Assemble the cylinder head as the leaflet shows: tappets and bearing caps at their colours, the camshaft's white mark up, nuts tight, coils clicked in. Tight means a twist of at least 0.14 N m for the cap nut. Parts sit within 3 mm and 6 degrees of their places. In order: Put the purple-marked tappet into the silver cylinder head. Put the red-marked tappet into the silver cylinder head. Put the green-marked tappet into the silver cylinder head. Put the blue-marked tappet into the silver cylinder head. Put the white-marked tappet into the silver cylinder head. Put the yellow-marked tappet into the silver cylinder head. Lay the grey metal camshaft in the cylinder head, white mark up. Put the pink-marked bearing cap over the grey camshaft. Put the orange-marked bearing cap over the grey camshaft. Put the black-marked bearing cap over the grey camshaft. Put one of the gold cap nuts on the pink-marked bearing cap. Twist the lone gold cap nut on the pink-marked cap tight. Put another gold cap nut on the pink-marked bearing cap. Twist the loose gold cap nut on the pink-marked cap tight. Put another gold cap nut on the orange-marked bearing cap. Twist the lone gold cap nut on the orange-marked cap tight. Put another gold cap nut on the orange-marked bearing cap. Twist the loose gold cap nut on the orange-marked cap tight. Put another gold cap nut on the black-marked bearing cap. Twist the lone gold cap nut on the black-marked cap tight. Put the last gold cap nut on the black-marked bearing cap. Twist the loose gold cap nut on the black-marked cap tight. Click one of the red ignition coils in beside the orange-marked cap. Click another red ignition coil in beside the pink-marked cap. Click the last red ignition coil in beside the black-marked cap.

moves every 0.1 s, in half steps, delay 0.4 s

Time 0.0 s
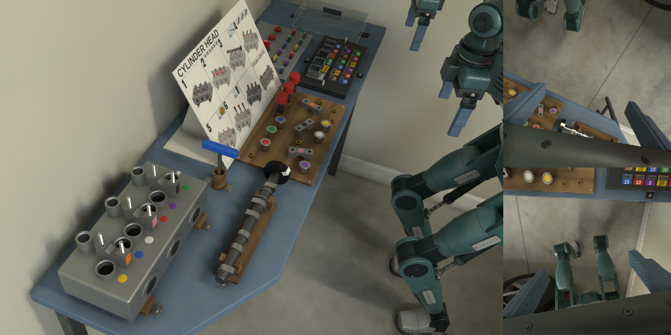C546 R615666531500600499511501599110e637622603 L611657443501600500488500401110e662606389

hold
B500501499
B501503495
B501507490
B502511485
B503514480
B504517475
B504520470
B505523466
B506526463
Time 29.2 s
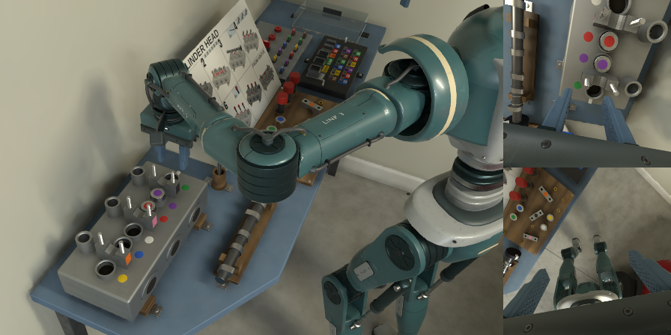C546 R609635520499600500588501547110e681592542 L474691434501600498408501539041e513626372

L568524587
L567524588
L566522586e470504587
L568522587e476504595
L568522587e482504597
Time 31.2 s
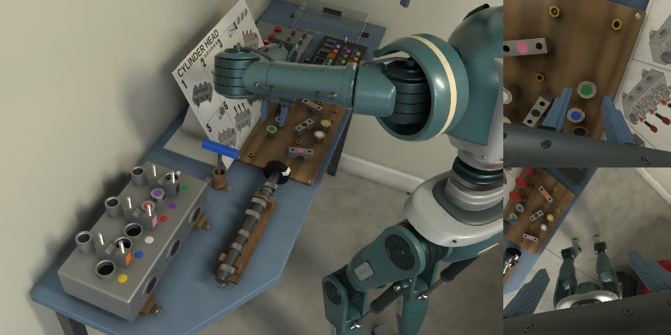C546 R609635520499600500588501547110e681591542 L530724507500600498408501539041e502639445

L501530498
L500528500
L500526500
L500522500
hold
L500504500
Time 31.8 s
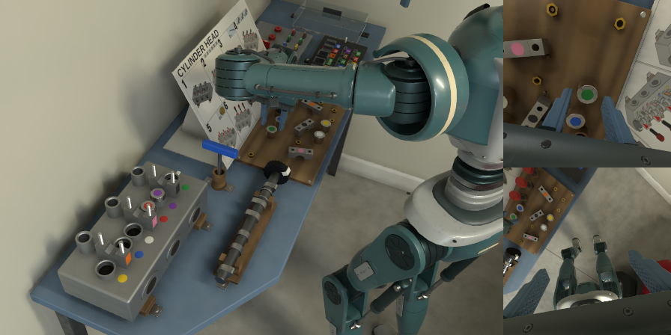C546 R609635520499600499588501547110e681592543 L530728507500600498408501539041e503641445

hold
L499500502500500500460
hold
hold
hold
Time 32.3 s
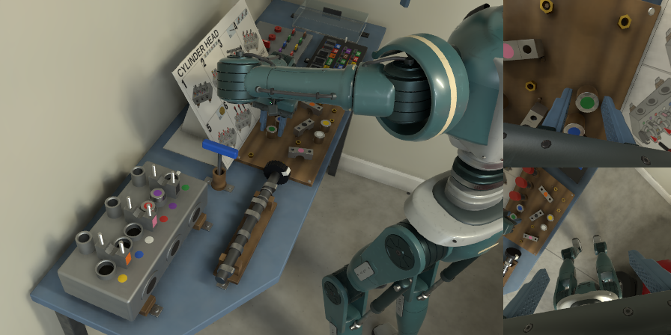C546 R609635520499600500588501547110e681592543 L530732507500600498408501539041e503644446

hold
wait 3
L500482500
L499464497
L491444489
L481434476
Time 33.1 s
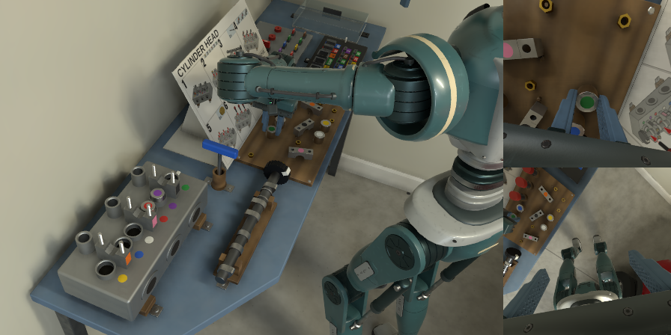C546 R609635520499600500588501547110e681592542 L530732507500600498408501539028e503644446

L461432459e477458444
L446438441
L437444430
L438448428
L435450429
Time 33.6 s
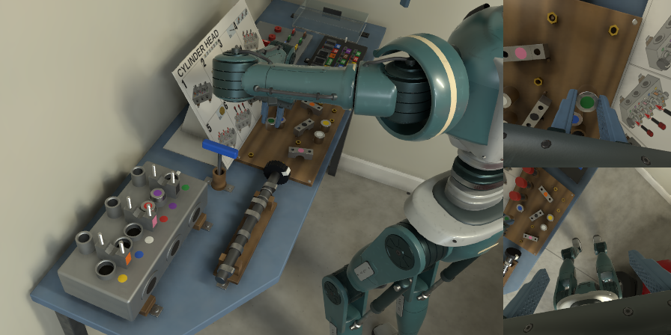C546 R609635520499600499588501547110e681592543 L528722504500600499408501539028e501639441

L434452427
L432456426
L433458424
L433462424
L431466424
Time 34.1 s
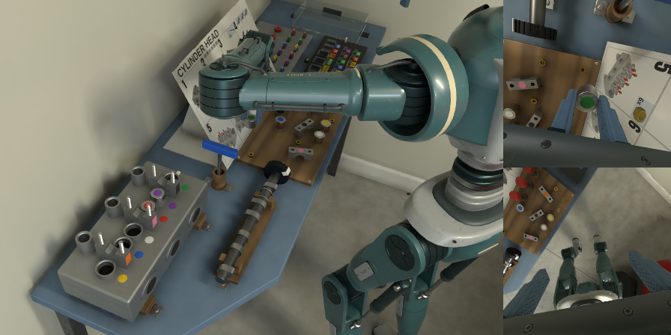C546 R609635520499600499588501547110e681592542 L513707487501600499408501539028e497630417

L429472423
L429474423
L428478420
L428482420
L434484427
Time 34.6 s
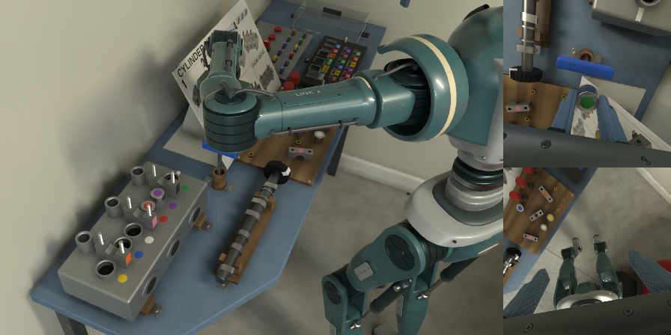C546 R609635520499600499588501547110e681592542 L495696467501600499408501539028e501627394

L444486436
Re502500501 L457490452e513506481
L471494469
L486496487
L496498494
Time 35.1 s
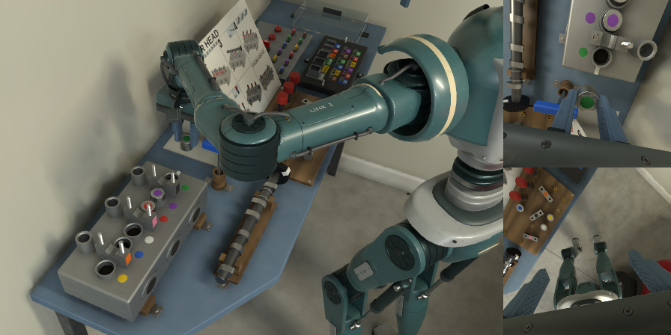C546 R609635520499600499588501547110e681592542 L476690447501600499408502539028e507626380

hold
hold
L502516501
L502536501
L500556500
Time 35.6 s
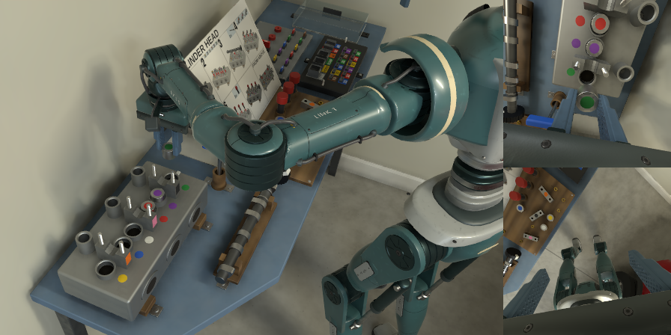C546 R609635520499600500588501547110e681592542 L469689439501600499408501539028e509627377

L499566502
L500562500
L500550500
L500534500
L500526500
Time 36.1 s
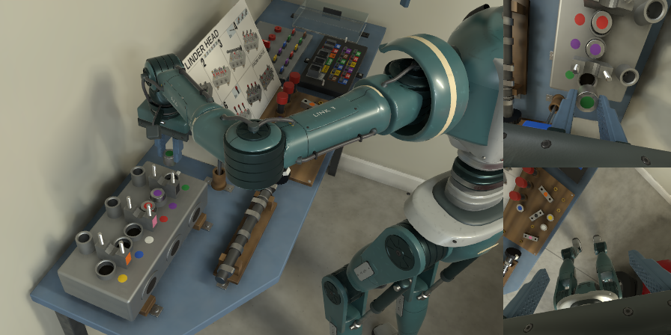C546 R609635520499600500588501547110e681592542 L469695439501600498408502539028e509627378

L500522500
L502520501
L502512501
L500504500
hold
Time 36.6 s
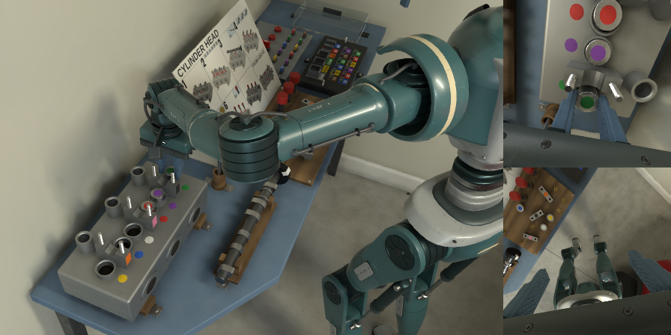C546 R609635520499600500588501547110e681592542 L469708439501600499408502539028e507627381

hold
L500502500500500500513
hold
hold
hold
hold
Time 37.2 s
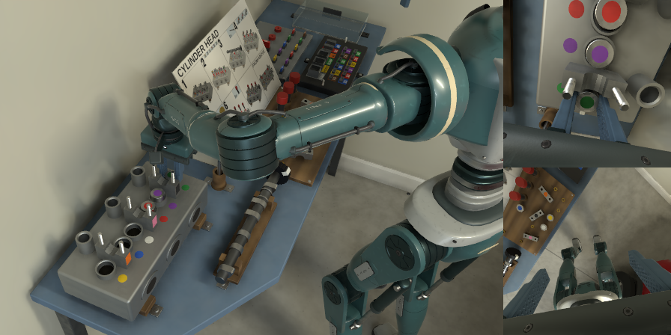C546 R609635520499600500588501547110e681592542 L470710439501600499408502539028e507627381

hold
L500484500
L499464502
L504446506
L513440513
L528446531
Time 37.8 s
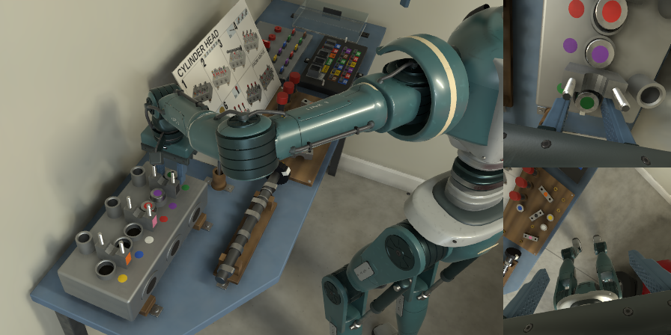C546 R609635520499600499588501547110e681592542 L470711439501600499408502539041e507627381

L544464551
L557490568
L563512576
L568522580
L568524578
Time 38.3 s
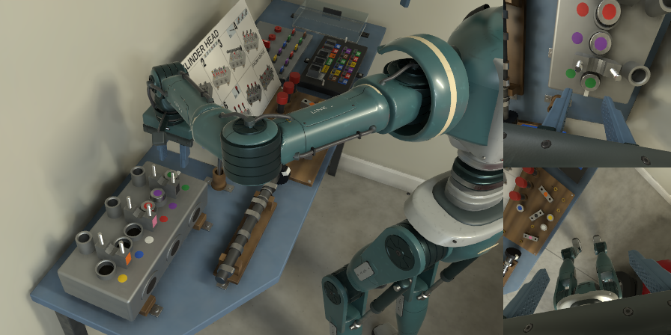C546 R609635520499600500588501547110e681592542 L472698442501600499408501539041e508626379

L568524578
L568524580e475502574
L568522580e478500577
L568522580e483504587
L568524578e487506587
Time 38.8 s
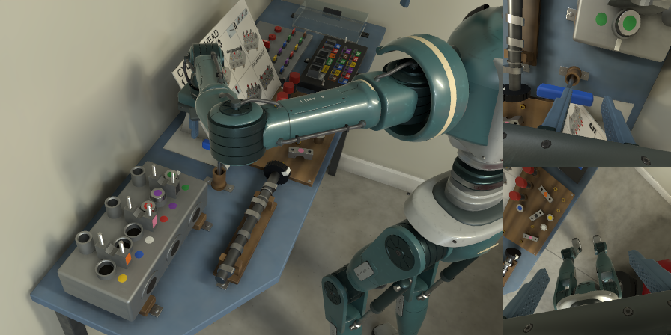C546 R609635520499600500588501547110e681592542 L489700462501600498408501539041e502627391

L566524578e494512591
L568522580e500516593
L568524580e506512595
L568524580
L566522578
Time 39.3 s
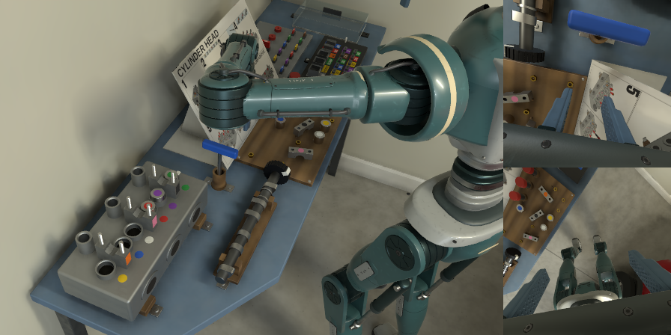C546 R609635520499600500588501547110e681592542 L507706483500600498408501539041e497629413

L568522578
L565524575
L551534560
L536542542
L518542521
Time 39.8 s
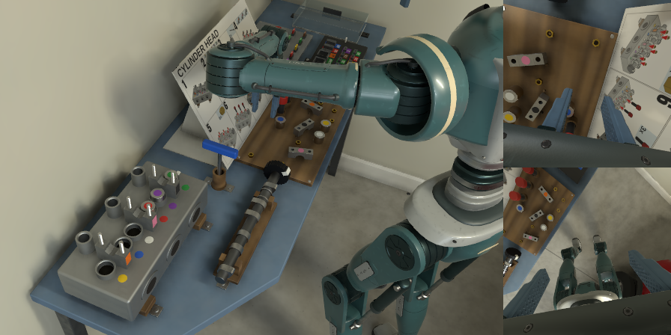C546 R609635520500600500588501547110e681592542 L525713504500600498408501539041e499633439

L506532508
L499518502
hold
hold
hold
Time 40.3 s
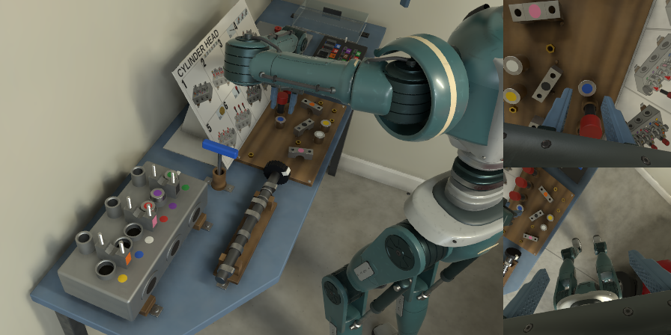C546 R609635520499600500588501547110e681592542 L537722518500600498408501539041e507640455

L500512500
L500524500e503504503
L501530498
L500526500
L500524500
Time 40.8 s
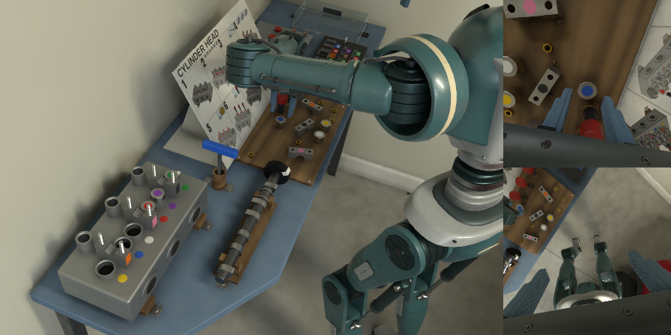C546 R609635520499600500588501547110e681592542 L537724518500600498408501539041e507641456

L500520500
L500514500
hold
hold
L500498500500500500460
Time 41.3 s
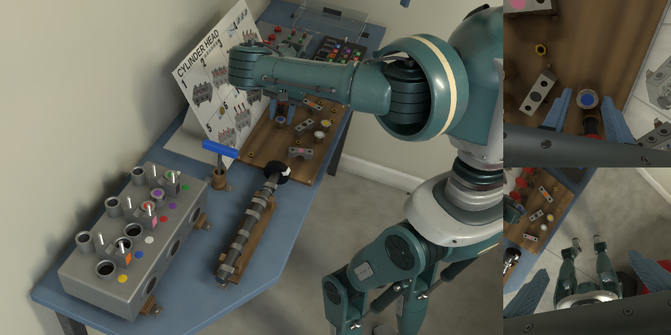C546 R609635520499600500588501547110e681592542 L537731518500600498408501539041e508644457

hold
hold
hold
hold
hold
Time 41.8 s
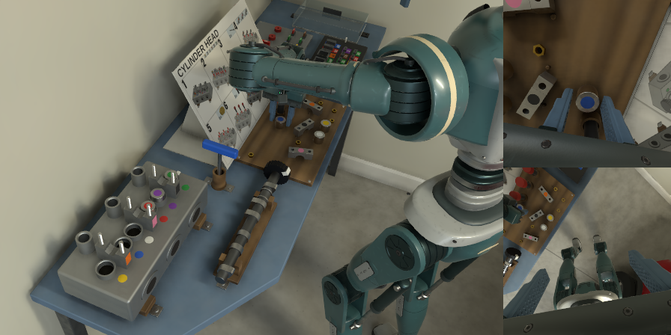C546 R609635520499600500588501547110e681592542 L537732518500600498408501539035e509644457

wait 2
L500482500
L499462497
L494440492
L488430481
L471426461e469458449
L457432439e464458426
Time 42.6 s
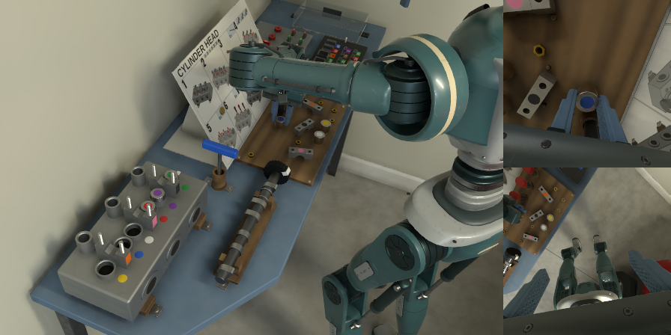C546 R609635520499600499588501547110e681592542 L537731518500600498408501539028e509644457

L446446422e464466407
L442460415e470470401
L439466412
L439466413
L439466413
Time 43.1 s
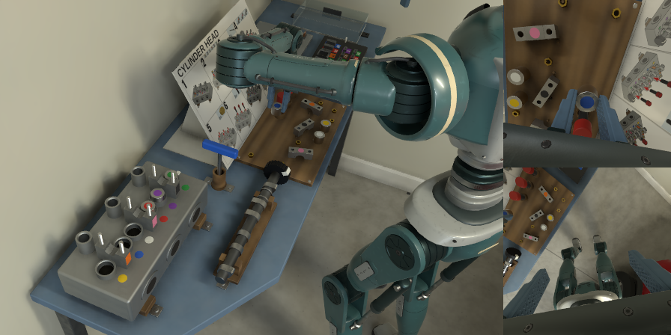C546 R609635520499600499588501547110e681591543 L531714510500600499408501539028e502634445

L441466412
L441466412
L439466413
L439466413
L441466414
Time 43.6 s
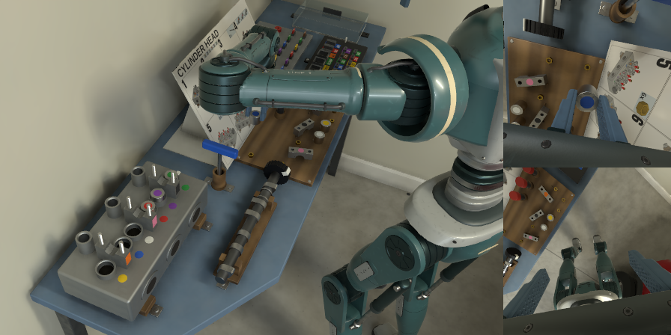C546 R609635520499600499588501547110e681592542 L515704487501600499408501539028e497629417

L441468414
L439470413
L437474411
L437478411
L438482409e539508448
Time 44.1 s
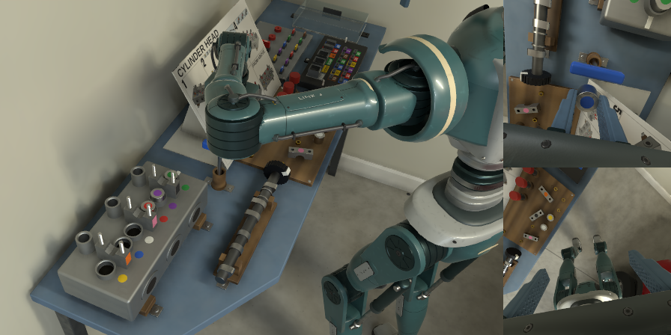C546 R609635520499600499588501547110e681592542 L500694464501600499408501539028e502627390

L438486409e537510453
L438490409e532508462
L436492408e527504469
L437498411e520504479
L436502410e517500482
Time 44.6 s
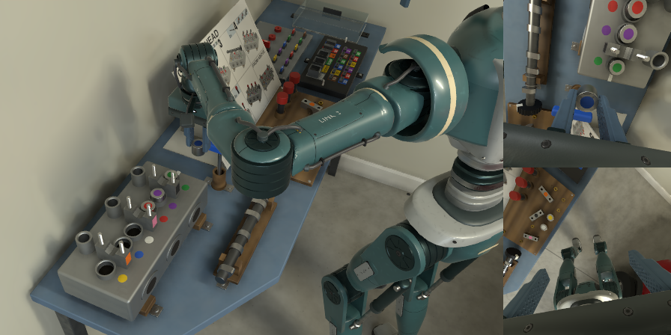C546 R609635520499600499588501547110e681592542 L483688440501600499408502539028e513627372

L436506408e510502491
L438508409
L442508417
L447508425
L460506444
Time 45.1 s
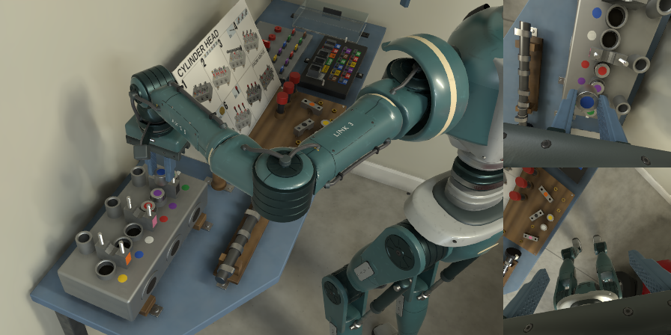C546 R609635520499600499588501547110e681592542 L466686416502600499408502539028e519629365

L474504464
L487502483
hold
hold
hold
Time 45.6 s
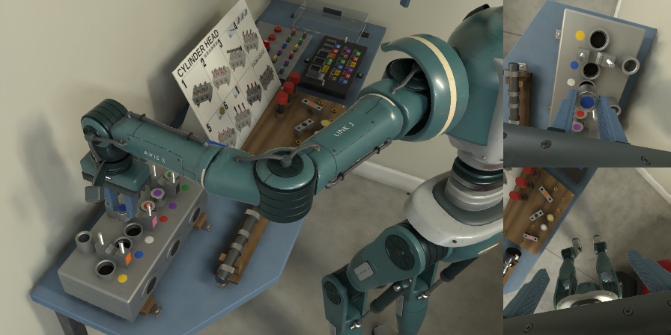C546 R609635520499600500588501547110e681592542 L452688396502600499408502539028e519628365

hold
L500516500
L500534500
L500554500
L499564502
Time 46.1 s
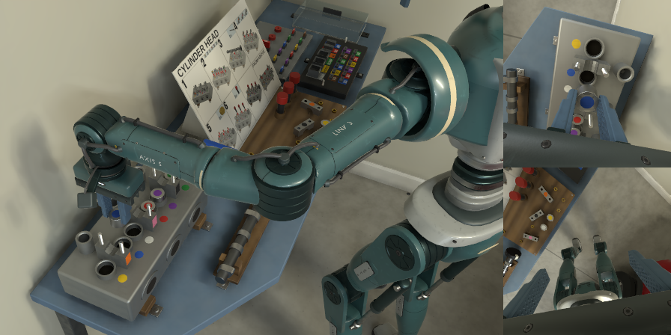C546 R609635520499600499588501547110e681592542 L450689393501600499408502539028e519628365

L500560500e496510507
L502550501
L500534500
L500524500
L500522500
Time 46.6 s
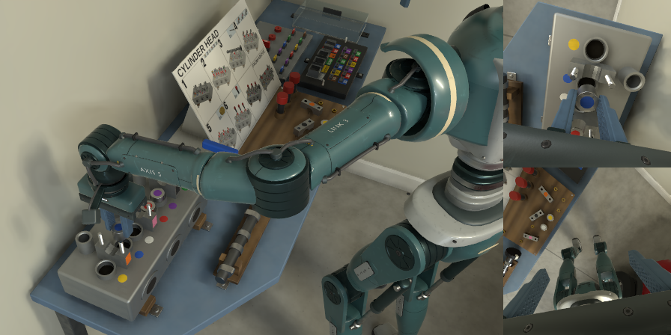C546 R609635520499600500588501547110e681592542 L450701393502600499408502539028e518629366

L500522500
L501514498
hold
hold
hold
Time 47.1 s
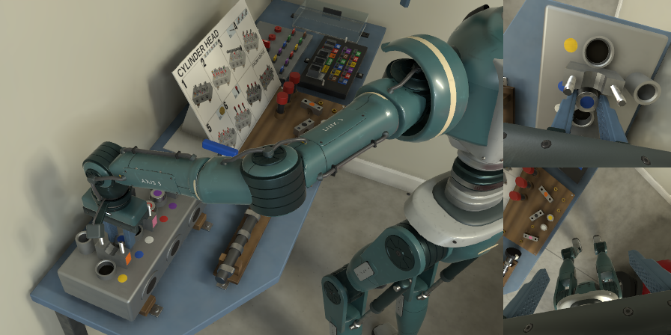C546 R609635520499600500588501547110e681592542 L450709393501600499408502539028e516630368

L500502500500500500513
hold
hold
hold
hold
hold
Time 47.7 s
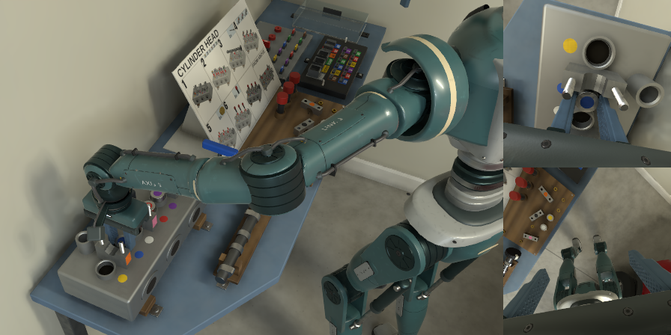C546 R609635520499600500588501547110e681592542 L451710393501600499408502539033e516630368

L500482500
L500462500
L502440501
L506422506
L521420520
L538432536e519504481
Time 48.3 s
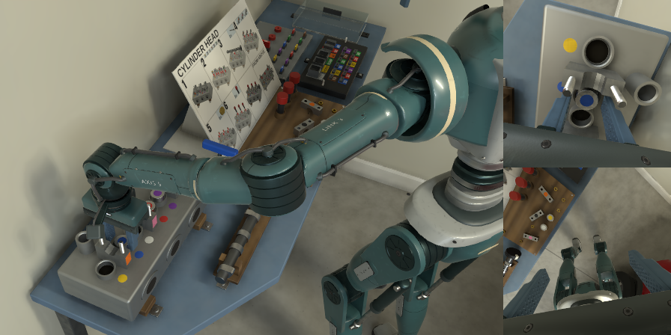C546 R609635520499600500588501547110e681592542 L450708393501600499408501539041e516630368

L557460555
L569488570
L576510575
L578516575
L580518576e500500500
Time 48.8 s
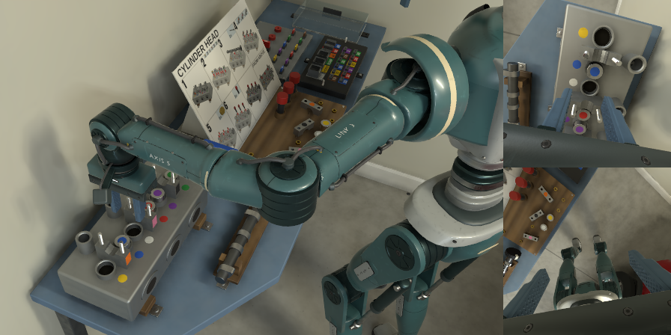C546 R609635520499600500588501547110e681592542 L456690399501600499408501539041e520629364

L580518576e494504506
L579518578e484502516
L577518577e478496522
L577518577e471496528
L576518575e466496537
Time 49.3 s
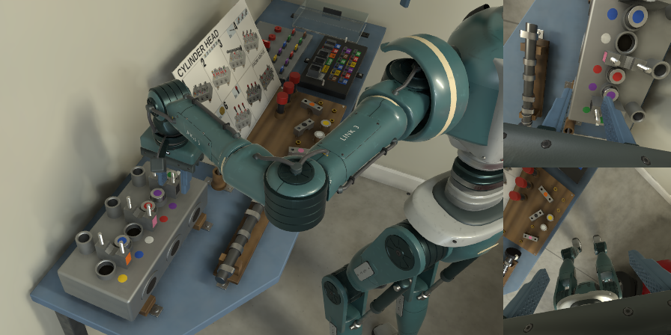C546 R609635520500600499588501547110e681592542 L476692418501600498408501539041e523629361

L578518575e462498542
L577516577e457496553
L577516577e453498564
L576516575
L576518575
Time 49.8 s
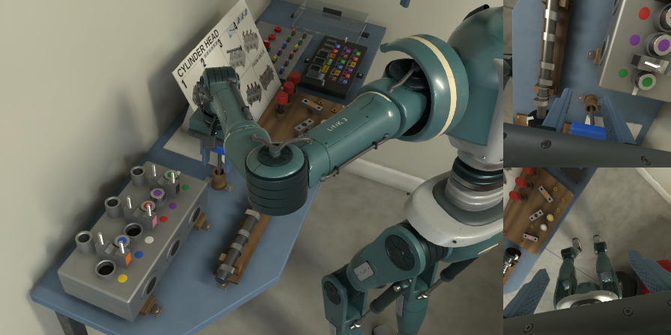C546 R609635520500600500588501547110e681592542 L497697439500600498408501539041e517628367

L578516575
L577516577
L575516577e466500617
L578518575e476500625
L577516577e486504626
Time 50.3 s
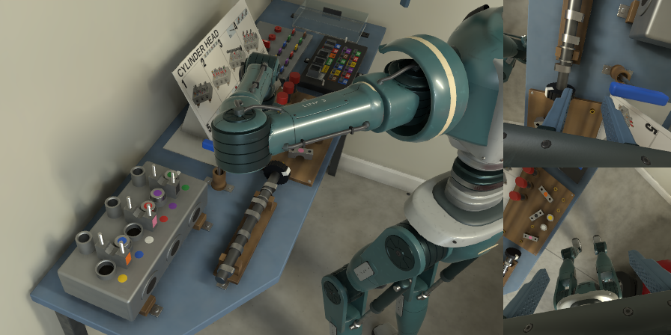C546 R609635520499600500588501547110e681592542 L518701458500600498408501539041e504628385

L578516575e499512626
L578516575e508510623
L578516575
L578518575
L573526571
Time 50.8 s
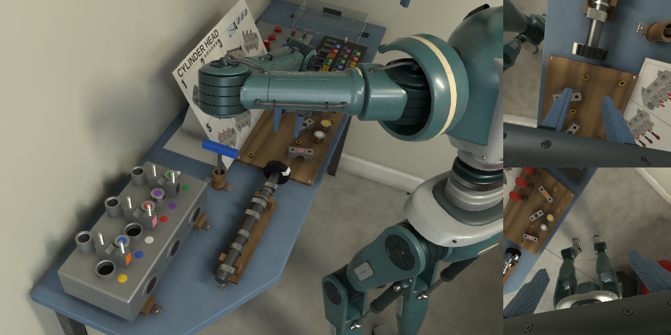C546 R609635520500600500588501547110e681592542 L538706479500600498408501539041e497628417

L566534567
L549548548
L528556529e526528541
L511552512
L503536503
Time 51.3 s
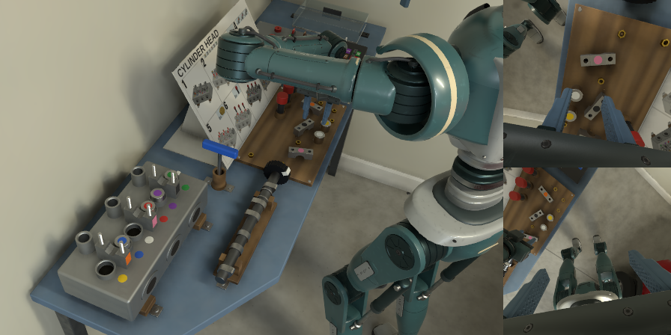C546 R609635520500600500588501547110e681591543 L558712498500600498408501539041e503633449

L500520500
hold
hold
L500500500
L500502500
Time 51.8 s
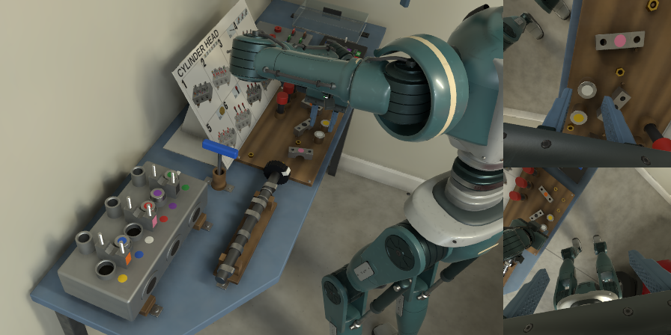C546 R609635520499600500588501547110e681592542 L563724503500600498408501539041e510640460

L500512500
L500522500
L500528500
L501528498
L500524500
L500522500
hold
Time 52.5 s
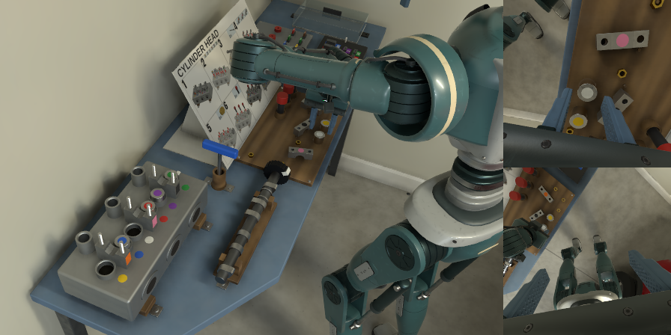C546 R609635520499600500588501547110e681592542 L563726504500600498408500539041e510642460

L498504499
hold
L500500500500500500460
hold
hold
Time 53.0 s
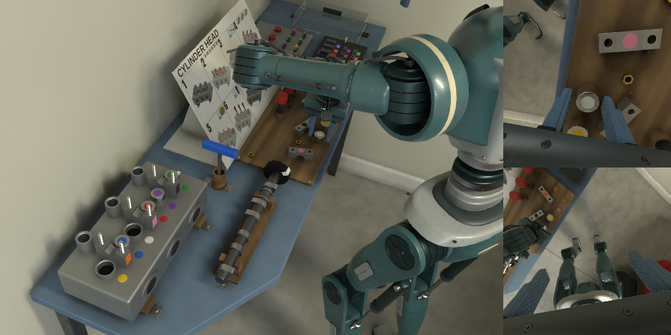C546 R609635520499600500588501547110e681592542 L564732503500600498408501539041e511646460

hold
hold
hold
hold
hold
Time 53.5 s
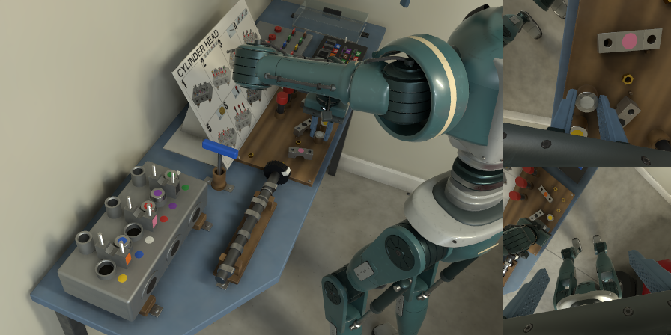C546 R609635520499600500588501547110e681592542 L563732503500600498408501539028e511646460

L500482500
L498464499
L491442495
L484430484e476456477
L465426467e465448454
L447432450
L433446437
L428460431
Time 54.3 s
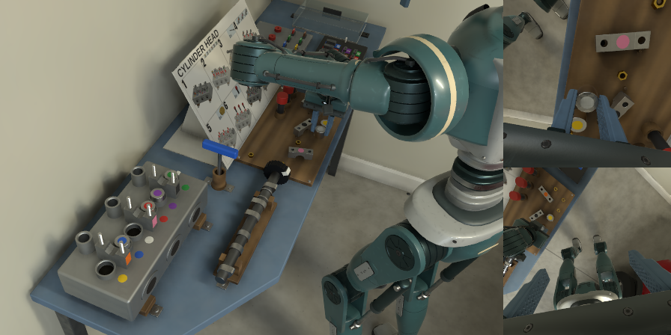C546 R609635520499600499588501547110e681592542 L563725503500600499408500539028e509642459

L425466430
L425466430
L423466429
L423466429
L423466427
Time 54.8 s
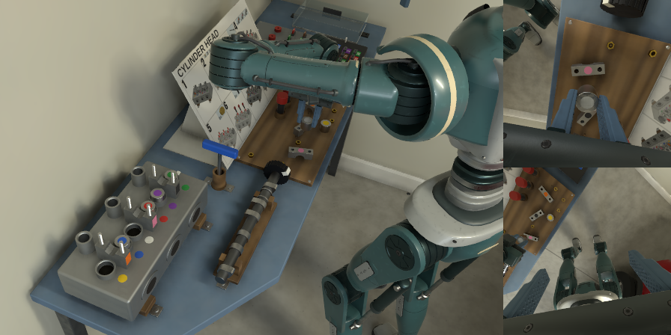C546 R609635520499600499588501547110e681592542 L549709490500600499408501539028e499631438

L423466429
L423466429
L423466429
L425468430
L423470427e547508419
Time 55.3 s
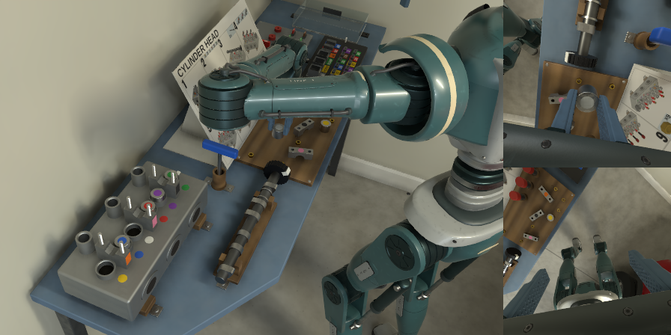C546 R609635520499600499588501547110e681592542 L528700471501600499408501539028e498627405

L422474427e546512427
L422478427e543516441
L422482427
L422486427
L420490426
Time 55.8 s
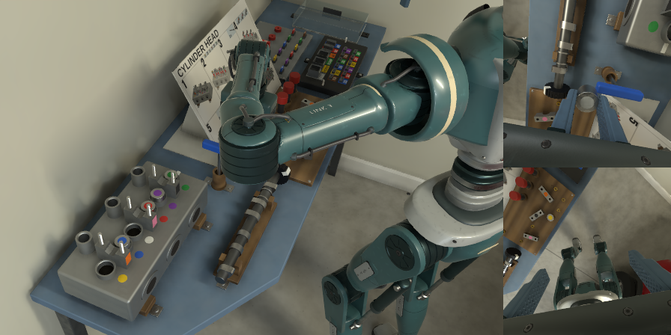C546 R609635520499600499588501547110e681592542 L508691452501600499408501539028e509628378

L418492425e522508478
L420496426e515510486
L420502426
L420506426
L422506427
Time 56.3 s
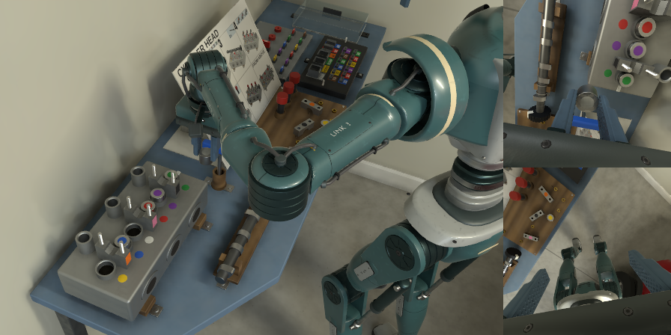C546 R609635520499600499588501547110e681592542 L487687433501600499408502539028e519630366

L426508432
L434508439e490502509
L452506456
L467504472
L483502488
